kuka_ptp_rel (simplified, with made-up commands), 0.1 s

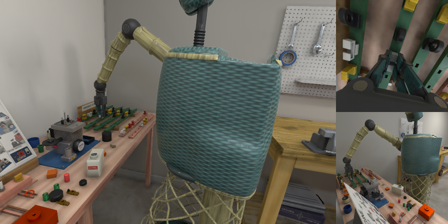R joints 125 -1 -5 90 8 -34 69, 819 -261 66, 1 -1 -100, -98 -21 -1, 15. Torso joints 653. Base. Camera -151 749 529, 36 -88 -29, -91 -40 7

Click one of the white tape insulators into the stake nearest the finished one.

PTP_REL {A1 -0.02, A2 0.00, A3 0.01, A4 0.13, A5 0.02, A6 0.16, A7 -0.02}
GRIP(13.8)
